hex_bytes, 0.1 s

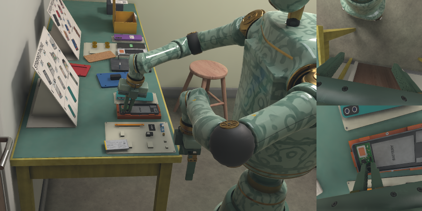R -49 820 1354, -16 98 9, 98 15 15, 9. L 150 740 926, 0 100 -1, 10 -1 -99, 110. Base. Camera 859, 5 51 86, 100 -9 0

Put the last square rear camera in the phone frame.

7FE80281D800800800EB7800800800800800800000800800800
